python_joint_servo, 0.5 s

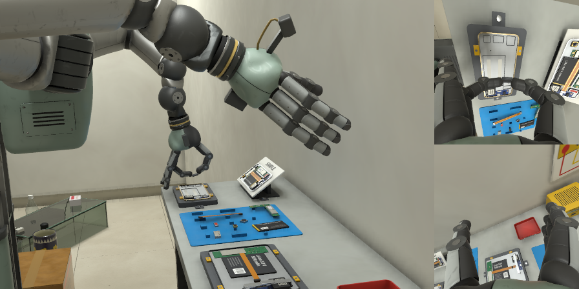R joints 75 126 -64 143 -38 -12 -131, 440 -485 1189, 86 -9 -50, -29 -90 -33, 126, tips 0 -75 145, 23 74 147, 0 74 147, -23 74 147. L joints 107 55 -124 135 -65 -19 -21, 418 247 914, 23 -1 -97, 97 -11 23, 12, tips 0 16 129, 23 -92 138, 0 -14 130, -23 -88 140. Torso joints 759. Base. Camera 82 -1180 1298, 27 94 -20, 96 -28 -4
right.servo_j([1.311, 2.195, -1.111, 2.489, -0.665, -0.208, -2.283])
right.gripper.move(0.126)
right.move_thumb(0.000, -0.075, 0.145)
right.move_index(0.023, 0.074, 0.147)
right.move_middle(0.000, 0.074, 0.147)
right.move_ring(-0.023, 0.074, 0.147)
left.servo_j([1.871, 0.956, -2.166, 2.352, -1.136, -0.339, -0.371])
left.gripper.move(0.012)
left.move_thumb(0.000, 0.016, 0.129)
left.move_index(0.023, -0.092, 0.138)
left.move_middle(0.000, -0.014, 0.130)
left.move_ring(-0.023, -0.088, 0.140)
torso.move(0.759)
base.move(0.000, 0.000, 0.000)

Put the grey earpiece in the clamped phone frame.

right.servo_j([1.311, 2.196, -1.119, 2.490, -0.660, -0.211, -2.287])
left.servo_j([1.803, 1.038, -2.174, 2.118, -1.153, -0.103, -0.657])
left.gripper.move(0.000)
left.move_thumb(0.000, 0.013, 0.127)
left.move_index(0.023, -0.094, 0.137)
left.move_middle(0.000, -0.010, 0.129)
torso.move(0.761)
